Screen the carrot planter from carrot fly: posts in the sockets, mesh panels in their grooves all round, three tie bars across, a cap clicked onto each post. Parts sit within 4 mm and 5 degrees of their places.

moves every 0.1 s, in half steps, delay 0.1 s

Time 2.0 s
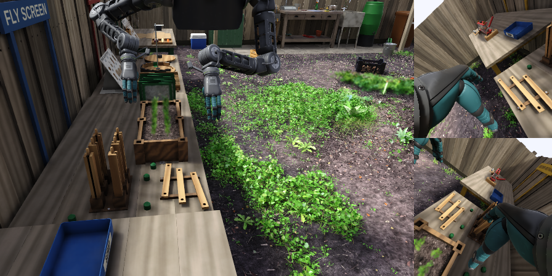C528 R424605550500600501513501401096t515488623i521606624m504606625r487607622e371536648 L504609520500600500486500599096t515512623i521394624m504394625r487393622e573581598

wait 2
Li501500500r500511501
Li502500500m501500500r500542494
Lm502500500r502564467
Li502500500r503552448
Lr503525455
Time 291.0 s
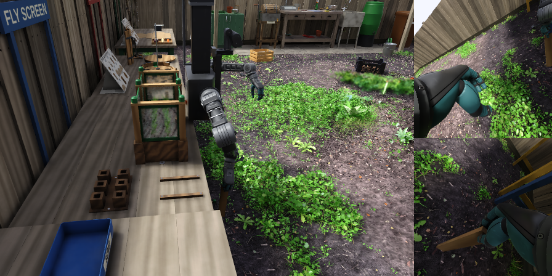C528 R534768595475594523507525404005t515537624i524557625m506558624r490543556e524654547 L597684757500600500441500580044t515483624i524424625m506423626r490460566e512647831

B502425499
B502427499
B501430499
B501435499
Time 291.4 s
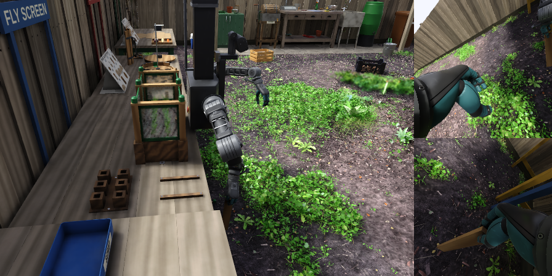C528 R538768565475594523507525403005t515537624i524557625m506558624r490543556e527654518 L601683728500600500441501581044t515483624i524424625m506423626r490460566e517647801

B501441499
B501448499
B501455499
B501464499
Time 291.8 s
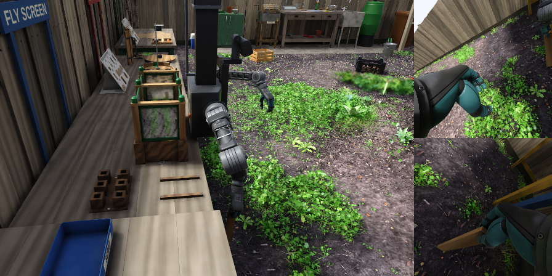C528 R540768543475594523506525403005t515537624i524557625m506558624r490543556e530654496 L604684706500600500441501581044t515483624i524424625m506423626r490460566e520647780

B501474500
B501484500
hold
hold
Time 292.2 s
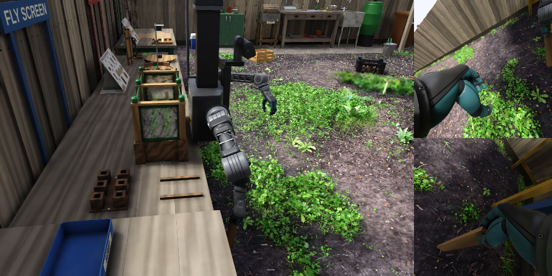C528 R541768535475594523506525403005t515537624i524557625m506558624r490543556e531654489 L605684698500600500441501581044t515483624i524424625m506423626r490460566e521647772

hold
hold
hold
hold
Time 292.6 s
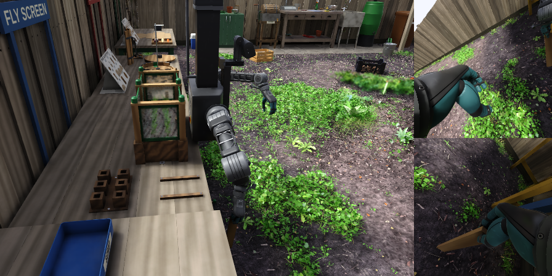C528 R541768537475594523506525404005t515537624i524557625m506558624r490543556e531654489 L605683699500600500441500581044t515483624i524424625m506423626r490460566e521647773

hold
hold
L498504502500498500500t500499500i500501500m500501500
L488526498500490502500t500496500m500502499r500500499
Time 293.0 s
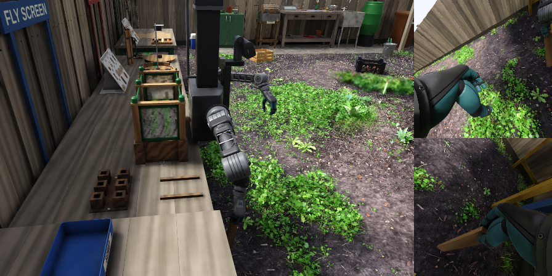C528 R541768536475594523506526404005t515537624i524557625m506558624r490543556e531654489 L605684699500600500441500581044t515483624i524424625m506424626r490460566e521647772

L479552494499482504500t500499500m500501500r500499500
L465582493499472504500r500499500
L457600492501464504500r500500501
L451610493501460506500
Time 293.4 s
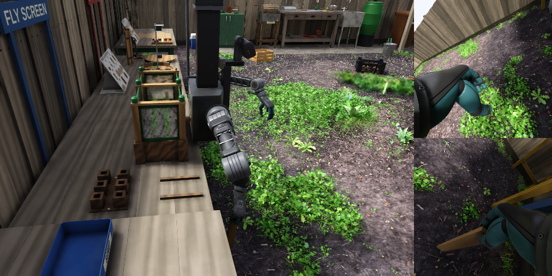C528 R541768536475594523506525403005t515537624i524557625m506558624r490543556e531654489 L599698698498600500428499569041t515481624i524425625m506424625r490459566e515648773

L453610491501458506500
L453610491501458506500
L455610489501460506500
L455610491501460506500
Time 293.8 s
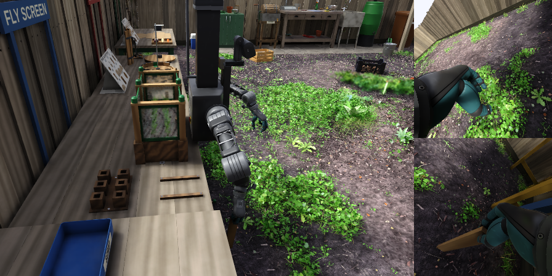C528 R541768536475594523506525403005t515537624i524557625m506558624r490543556e531654489 L589720696493600499411494546042t515481624i524425625m506424625r490460567e511651774

L453610491503460507500
L453610491505460507500
L453610489503462505500e527548489
L451608491503466505500e527548487
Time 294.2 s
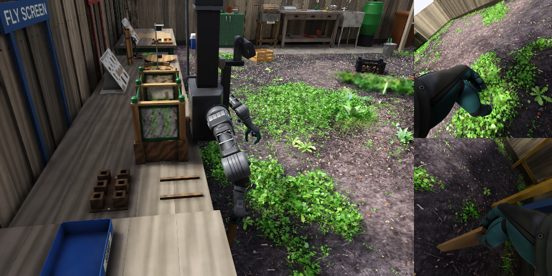C528 R541768536475594523506525403005t515537624i524557625m506558624r490543556e531654489 L579743694489599498403489520042t515481624i524425625m506424625r490460567e515660772

L449608490503468505500
L447608490503472505500
L445608488504476503500
L443604487504480503500
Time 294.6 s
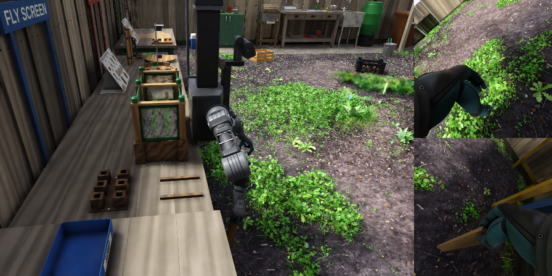C528 R541768536475594523506525403005t515537624i524557625m506558624r490543556e531654489 L569764692486599498401486501042t515481624i524425625m506424625r490460567e519671768

L439604486504482503500
Rt510545472m499479488 L439602488502486502500
L436602486502488502500e502560468
L436600486e500558465
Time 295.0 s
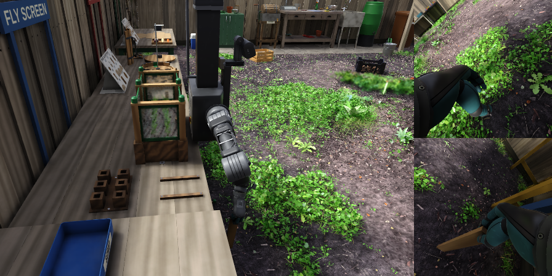C528 R541768536475594523506525403005t515537624i524557625m506558624r490543556e531654489 L556785689485599498402484490042t515481624i524425625m506424625r490460567e519684763

L434600483502496500500e495560464
L432600485e487560463
L430598485e485558459
L432598485e484556454
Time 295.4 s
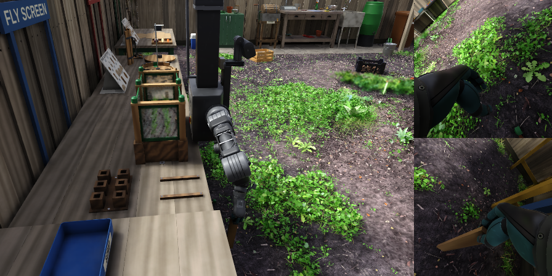C528 R541768536475594523506525403005t515537624i524557625m506558624r490543556e531654489 L543805686484599499402484488042t515481624i524425625m506424625r490460567e517696755

L434598485e483556450
L439596486e481554448
L445592488e481552448
L455586489e484546446
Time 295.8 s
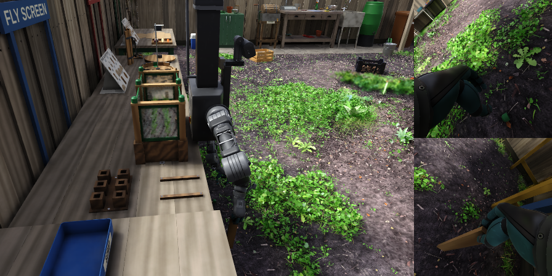C528 R541768536475594523506525403005t515537624i524557625m506558624r490543556e531654489 L530824683485599499402485488042t515481624i524425625m506424625r490460567e514707744

L463582493e486542446
L470576496e488536447
L476572497e488534447
L480562496e489530449
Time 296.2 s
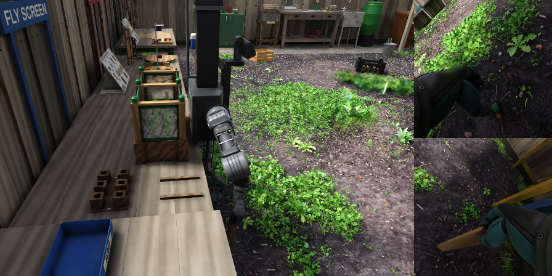C528 R541768536475594523506525403005t515537624i524557625m506558624r490543556e531654489 L524840682485599498402484488042t515481624i524425625m506424625r490460567e511715733

L482550497e490524455
L488530498
hold
hold
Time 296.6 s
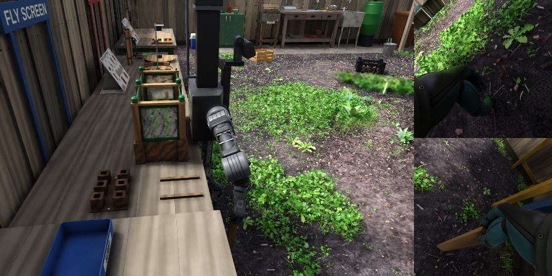C528 R541768536475594523506525403005t515537624i524557625m506557624r490543556e531654489 L521847681485599498402484489042t515481624i524425625m506424625r490460567e510719727

hold
hold
L499520508m500501500
L497538514t500493499i500503500m500504499r500500499
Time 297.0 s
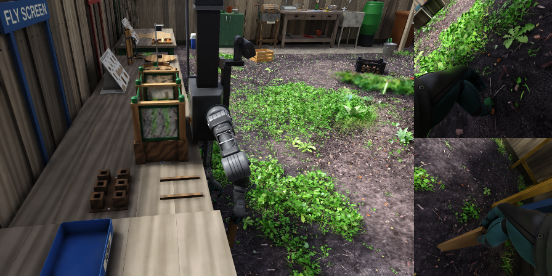C528 R541768536475594523506525404005t515537624i524557625m506557624r490543556e531654489 L521848682485599499402485488041t515481624i524425625m506425625r490460567e510719726

Rt509545472i494474486 L497546516498502500500t500499500i500500501m500501500
L500538512t500490499i500505500m500505499r500500498
L500522508t500502501i500501500m500500501r499500500
L501508504i500500499r500500501
